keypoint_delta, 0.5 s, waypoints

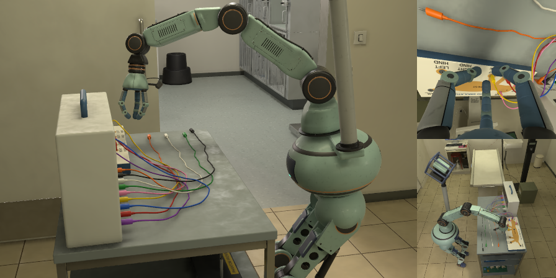R -273 495 1854, -8 97 -23, -5 -24 -97, 23, tips 0 -19 147, 17 10 147, -17 10 146. Base. Camera 621, 0 30 95, 100 1 0

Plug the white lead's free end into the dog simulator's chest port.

R578524477492470631502517642t500500500i500500500m500500500 B500500500
